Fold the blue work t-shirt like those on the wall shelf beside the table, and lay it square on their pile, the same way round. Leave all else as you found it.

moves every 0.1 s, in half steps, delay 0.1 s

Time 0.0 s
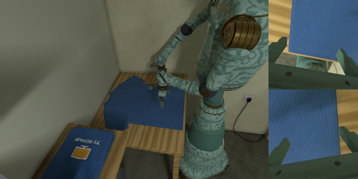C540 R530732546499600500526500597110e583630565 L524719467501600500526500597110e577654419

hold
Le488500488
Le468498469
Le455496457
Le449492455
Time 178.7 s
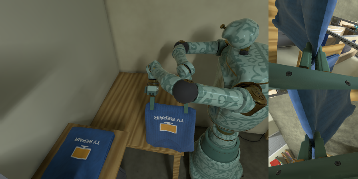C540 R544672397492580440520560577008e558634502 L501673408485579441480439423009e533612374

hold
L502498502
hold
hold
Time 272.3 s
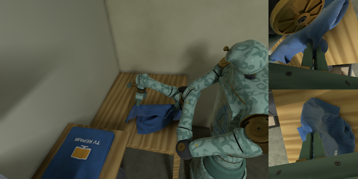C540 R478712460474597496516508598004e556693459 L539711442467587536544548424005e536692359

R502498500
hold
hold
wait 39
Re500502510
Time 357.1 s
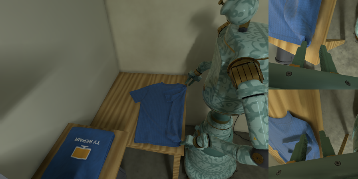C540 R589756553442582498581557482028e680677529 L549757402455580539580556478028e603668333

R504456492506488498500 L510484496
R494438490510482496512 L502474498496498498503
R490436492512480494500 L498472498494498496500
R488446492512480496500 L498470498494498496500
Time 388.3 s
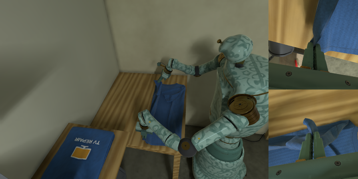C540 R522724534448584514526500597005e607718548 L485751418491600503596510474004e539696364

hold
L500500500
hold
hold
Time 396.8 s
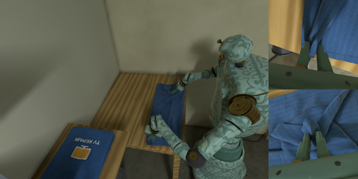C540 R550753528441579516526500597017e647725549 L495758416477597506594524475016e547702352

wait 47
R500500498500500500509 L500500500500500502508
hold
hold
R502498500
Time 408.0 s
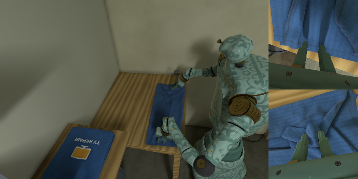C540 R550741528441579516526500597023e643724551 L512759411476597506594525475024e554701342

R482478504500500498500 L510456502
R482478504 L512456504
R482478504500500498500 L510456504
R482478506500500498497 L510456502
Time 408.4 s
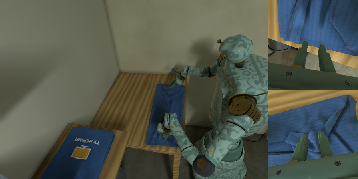C540 R546736529442580516526500597023e637724551 L514750412476597506594525475024e553698341

R482478506500500498500 L510456502
R484480504 L510460502
L506476502
R498496500
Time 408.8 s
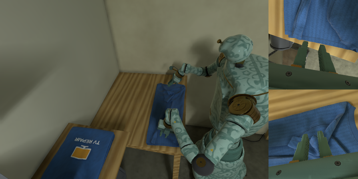C540 R542732530443581516526499597020e630724551 L516741413476597506594525475024e551694340

L502500500
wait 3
R492502502498500494497 L488500502500500496497
R484504502496500490495 L476500504500500492494
R480506502496500488500 L470500504498500490500
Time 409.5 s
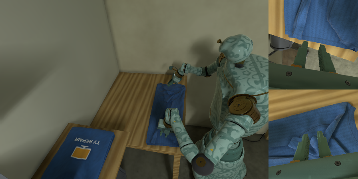C540 R542732530444582515526500597017e629723551 L516741413477597506594523475021e550693341

R482506502496500486497 L470502504498500492497
R482506502496500486500 L470504504498500492500
R482508502496500486497 L470504504498500490496
R482510502496500486500 L468506503496500490500
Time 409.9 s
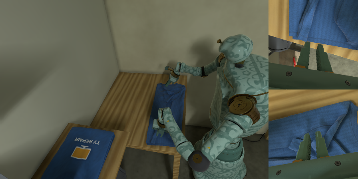C540 R538734531453587513526500597012e621722550 L509742413484599505595516475015e547693345

R482512502494500486500 L468508503496500490500
R484514502494500484500 L470508504498500490500
R486514500496500484492 L472510504498500490496
R488514500496500484500 L472512502496500490500
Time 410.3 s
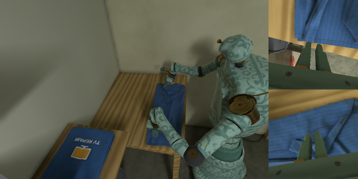C540 R534736531463592510526500597008e614720549 L502744414492600502596508474011e543693351

R490514500496500484500 L474512504496500490495
R492516500496500484500 L474512504498500490500
R494518500496500486500 L476514504498500490500
R494518498494500486500 L476516504498500490500
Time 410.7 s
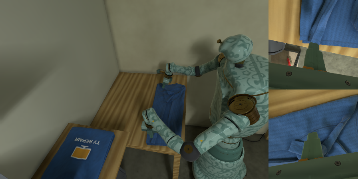C540 R531740531474596507526500597000e608718548 L497747415501600500597499474000e540693358

R496518498494500484500e478496488 L476518504498500492500
R496522498496500484500 L476522504498500494500
R498522498496500486500 L478526502498500494500
R500524498496500486500 L484528502498500494500
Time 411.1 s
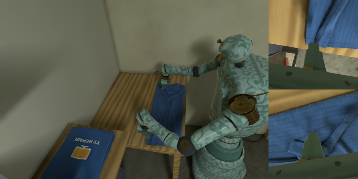C540 R530744531485599504526500597000e604717546 L491751416508600499596492474000e538694365

R500526500496500486500 L488526502498500494500
R500526500496500486500 L496524502498500496500
R504526498496500486500 L500522500
R508526498498500488500 L504522498
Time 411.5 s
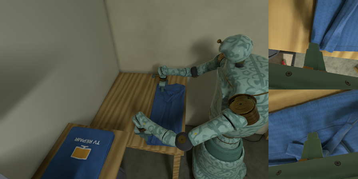C540 R530750531496600500526501597000e600716544 L489757416512599498596487474000e537695372

R514526496498500490500 L508518496
R520516494 L516510496
R528504492500500500500 L524502494
R532496493500500504500 L528500492500500502500
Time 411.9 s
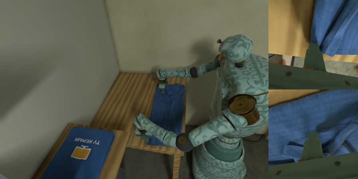C540 R532755530503600499526500597000e600717544 L490761416512599497596488474000e538697371

R532494493500500506500e532512513 L528498492
R534496491502500506500e532512511 L530500492
R534496491502500504500e532510513 L530500492500500502500
R536496491502500504500 L530498492
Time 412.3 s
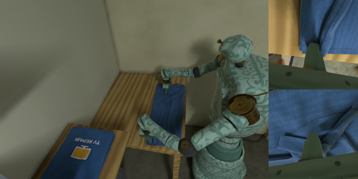C540 R540754528499600500526500597000e609719547 L497761414511599497596489474000e541699363

R536496491500500504500 L528498492502500502500
R538498491500500504500 L528500492
R540496491502500506500 L528500492
R546498491502500506500 L528500492500500500500
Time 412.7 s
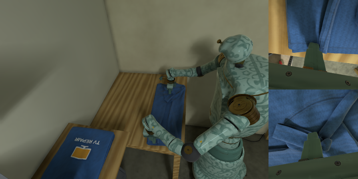C540 R546754526496600500526501597000e614720550 L502761413509600498596491474000e543699359

R550498489502500506500e546506511 L526500494500500502500
R552498487e548506509 L524500494
R550498489502500504500 L522498494502500502500
R544498491502500506500 L520498494
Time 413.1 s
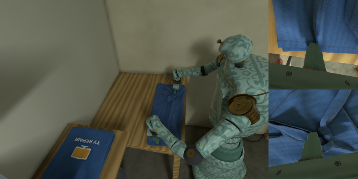C540 R557753524491600502526500597000e624721552 L507761411508600498596492474000e545699354

R534498493502500506500 L518500496500500502500
R520494492500500506500 L516500496
R504488494500500506500 L514500498500500502500
R492476492502500506500 L510498498502500504500
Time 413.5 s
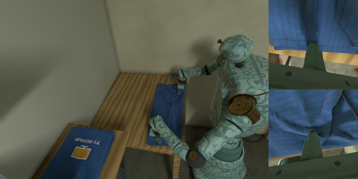C540 R564753522487599503526500597000e632721554 L511761410506600499596493474000e547699351

R482464490502500506500 L508498498502500504500
R476460488502500508500e464490503 L506494498502500504500
R472462488502500508500e464492499 L506490500502500506500
R472468486498500508500e468494497 L506486500502500508500
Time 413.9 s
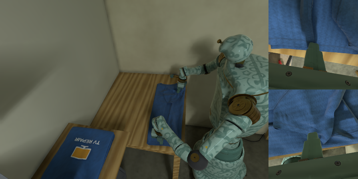C540 R560745520481598505526501597000e625719555 L513760410503600500597497474000e548699348

R472472488496498508500e476498496 L506482500502500508500
R474476490496498508500e480502492 L506478500502500508500
R472476490496498508500 L506474500502500508500
R470478490496498508500 L504474500502500506500
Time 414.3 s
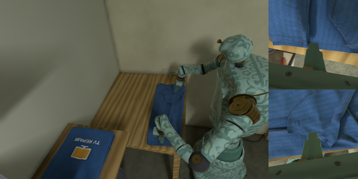C540 R555740518476597503525504597000e621719554 L514756410498600501597503474000e549698346

R468480489496498508500 L504472498502500506500
R468482489494498508500 L504470500502500506500
R468482491496498508500 L504470500502500506500
R468484491496498508500 L502470500502500506500
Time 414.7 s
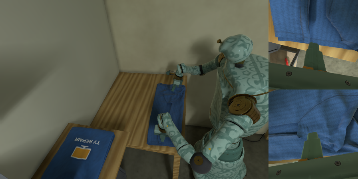C540 R548736515471596499523508597000e617719552 L515751410493600503596508474000e550696343

R470488490496500508500e482512478 L502472500502500506500
R470490492496500508500e484514476 L502474502
R472490492498498508500e484510480 L502476502500500504500
R482494496e490504488 L500484500500500504500
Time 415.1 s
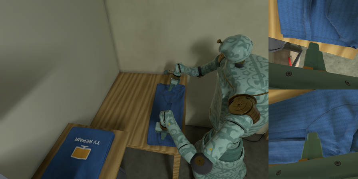C540 R541733514466594496522512597000e613721548 L515745410489599504596512474000e549693342

hold
R500498500
hold
B500501499
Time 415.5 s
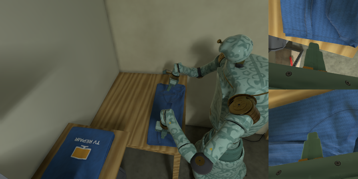C540 R539733513464593495521513597000e611721547 L515743410487599504596514474000e549692341

B499505493
B498514481
B496525467
B495535455
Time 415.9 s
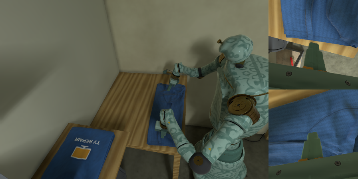C540 R540733513464593496523513596000e614721545 L514743411487599504595513472000e547692341

B494542446
B494547439
B494550434
B495550433
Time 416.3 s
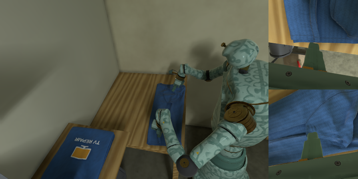C540 R552733510464593502540513591000e631721526 L508743414488599506589513456000e525692340

B495548436
R500500500 B495543443
B495536452
B496528464
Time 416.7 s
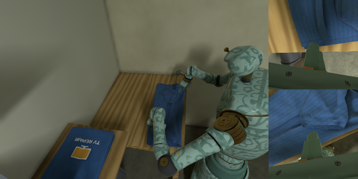C540 R561733506465593508554513583000e641721511 L503743418489599508580513442000e510692342

B497518477
B498507490
L502498502
hold
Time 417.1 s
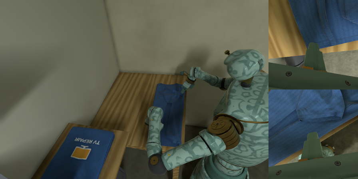C540 R566733503465593511560513579000e646721503 L500743420490599509576513436000e502692344

hold
hold
hold
hold
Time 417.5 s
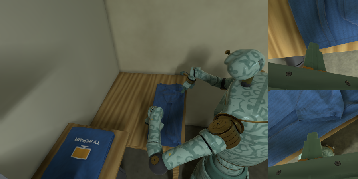C540 R566733503465593511560513579000e646721503 L501743420490599509576513436000e502692344

R492500482500496498500 L500500500498506500510
R483498460498490498510 L500502498498514500507
R479498450498488498507 L500504498498518502500
R479498448498486496508e466500493 L500504498498518502509
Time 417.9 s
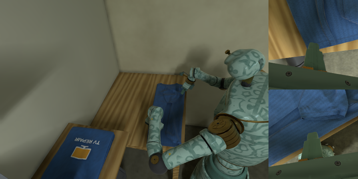C540 R564733499466594509558513581000e643721503 L501743421490599509573513433000e502692344

R479500446498486496500e464498493 L500502500498518502500
R477500446498486496504e466492501 L498502500498518500510
R479500444496486496500 L498504500496520500500
R479498442496486496500 L500504500496520502503
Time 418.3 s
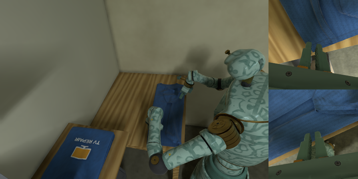C540 R559733487468595505549512587010e634719503 L500744420491599508561512422010e502693344

R477498438496484496500 L500504498498522502500
R477498438498484496505 L500504498498522502503
R479498436498484496500 L498504498496522502500
R479498436496484496503e458488491 L500504500496522502503
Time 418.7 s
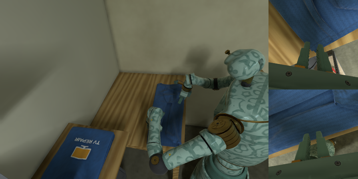C540 R554733475471596500540512591015e627718501 L500745420491599508550511414016e503694344

R479498436496484496500 L500504500496522502500
R481498436496484496503 L500504500496522502504
R483498434496484496500 L500504498496522500500
R483500434498484496504 L500504498498522500503
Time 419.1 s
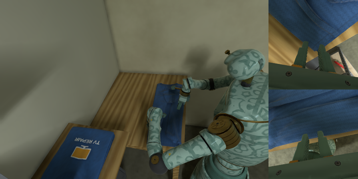C540 R550733462474597495530513595021e618715498 L500746420491599506535509407023e503694345

R483500430500490496500 L498504498498522502500
R483502428500496496504e450480475 L498504498496522502503
R483506428500500494500 L500504500496522502500
R483508430500502494504 L500504500496522502503
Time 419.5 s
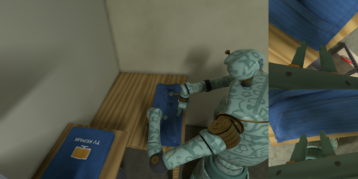C540 R546733447478597493523512596029e608712493 L500747420491599505519507402029e503695345

R485510430502500494500 L500504498498522502500
R487512432502500496504e465498447 L500504498498522500503
R487516434502500496500e471504446 L500504500496522500500
R489518438500500494504e475504448 L498504500496522502500
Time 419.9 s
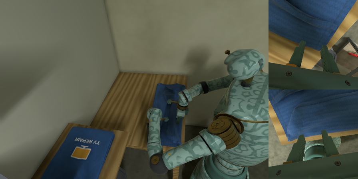C540 R543736433483598495524510597037e598710484 L499748420491599505503505400035e503695345

R491520444500500494500e479504452 L498504500498520502500
R493520450502500496500e485506456 L500502500498518502505
R495524458502500496500e491508458 L500502500498518502500
R495528466502500496500 L500502500498518500500
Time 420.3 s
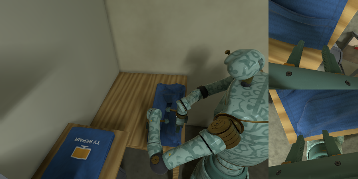C540 R540740421487599496525507597041e593711474 L499749420490599504488502401040e503696346

R496536472 L500504500496518500500
R498542478500502498500 L500504498496516502500
R500528488500500498500
L502500500500502500503
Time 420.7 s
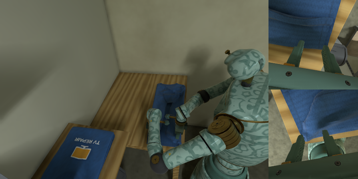C540 R539748414490599497526506596041e593713466 L499750420490599502475500403040e504697346

L502498500
hold
hold
hold
R500504498502502500500 L500504500
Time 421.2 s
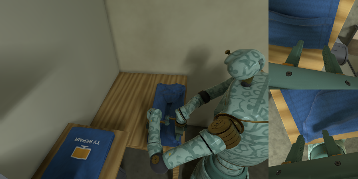C540 R539749414490599497525505597041e594714466 L499750420490599503474500403043e504697346

R502508498506502498500 L500510500502500500500
R502510498506500498500 L502514500
R502508498506500498500 L500514500502502498500
R502510498506500498500 L500514502
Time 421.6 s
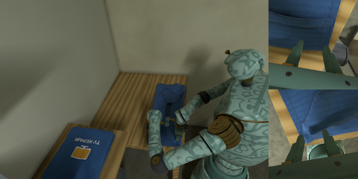C540 R539751414491600500526502597041e593714464 L499752420490599503474501403043e504698346

R502512500508502498500 L502514500502500498500
R504512500508502498500 L502516500
R504510498506500498500 L500514500502500498500
R502510498506500498500 L500512500
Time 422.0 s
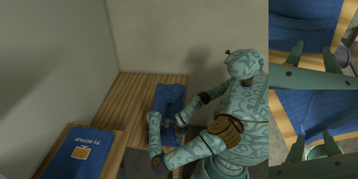C540 R540753414493600506527496596041e592713463 L499756420492600505474502404043e505699345

R502508498506500498500 L500512500502500500500
L502508500502500500500
hold
R500500500
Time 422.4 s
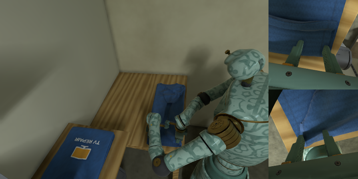C540 R540755413494599509527493596041e592713461 L499758420492600506474504404043e506700345

L500498500
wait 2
R502502500 L500502500
R502504500 L500504500
R500506500 L502506500
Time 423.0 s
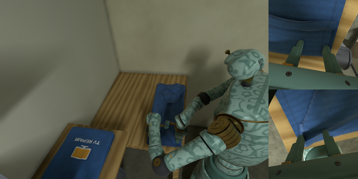C540 R540755413494599509527493596041e592713461 L499758420492600506474504404043e506700345

R500506500 L502506500
R500506500 L500506500
R500504500 L500504500
R500504500 L500504500
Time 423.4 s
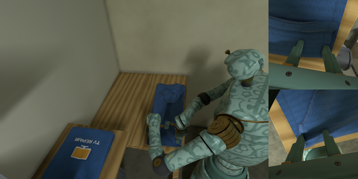C540 R540756413494599509527493596041e592713461 L499759420492600506474504404043e506701345

R502506500 L500506500
R502506500 L500506500
R500506502 L500506500
R500504502 L500506500
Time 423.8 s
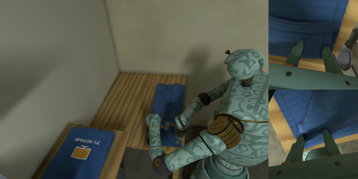C540 R540758413494599509527493596041e593714461 L498761420492600506474504404043e507702345

R500504500 L500506500500500500497
R500504500 L500504500500500500496
R500506500 L502504500
R500506502 L502504502500500500503
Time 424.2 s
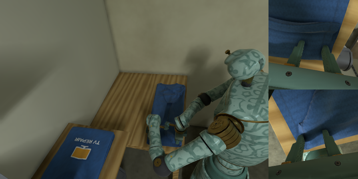C540 R540759414494599509527493596041e593714460 L498762420492600506473503404039e507702345

R500506500
R500504500 L500506500
R500504500
L500504500
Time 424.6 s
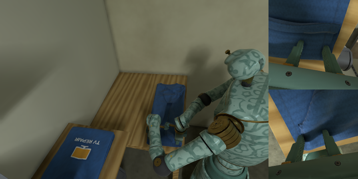C540 R540760414494599509527493596041e593715460 L498762420492600505473503404042e507702345

R500504500
R500504500
hold
R500502502
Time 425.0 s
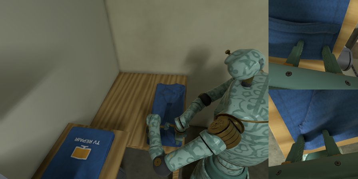C540 R540760414494599509527493596041e594715460 L498762420492600505473503404042e507702346

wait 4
R500504500
hold
R500504502 L500506500
hold
hold
L500504500
R500506502502500500497 L500504500502500500496
L500506502
